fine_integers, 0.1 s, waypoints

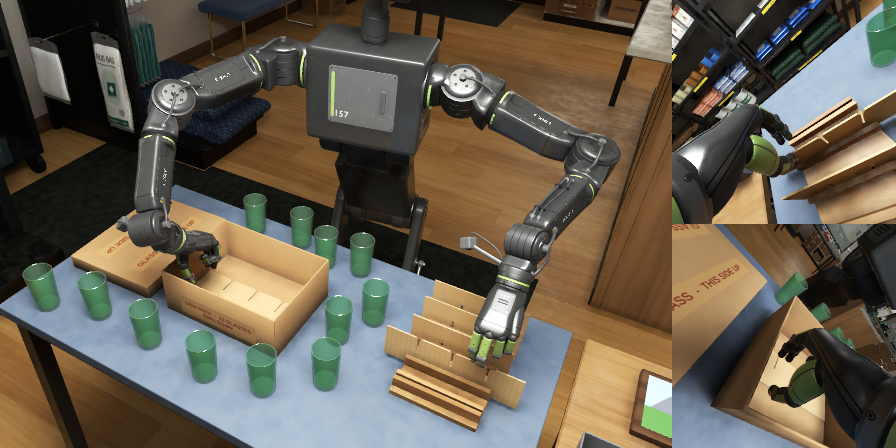R 482 -248 79, -3 15 -99, -99 16 5, 47, tips 15 16 124, 24 77 125, 6 78 125, -10 40 66, -21 39 60. L 541 384 123, 5 1 -100, -98 18 -5, 20, tips 15 -29 124, 23 -64 125, 7 -64 126, -10 -40 66, -22 -39 60. Base. Camera 1361 344 981, -77 -24 -60, -33 95 3
48224,-24759,7949,-19750,23380,1973,4657,1520,1590,12448,2355,7712,12529,634,7783,12499,-988,4043,6599,-2092,3929,5969,54084,38376,12343,-19881,23765,-452,1990,1484,-2904,12445,2349,-6383,12530,654,-6404,12572,-968,-4006,6603,-2170,-3917,5993,0,0,0

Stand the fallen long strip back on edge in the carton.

48234,-24782,7940,-19640,23410,2005,4657,1533,1562,12450,2356,7668,12527,632,7793,12497,-973,4043,6529,-2105,3885,5952,54011,38295,15879,-19868,23780,-315,2066,1395,-2837,12454,2347,-6390,12529,656,-6397,12574,-971,-3998,6563,-2155,-3919,6002,-89,38,2
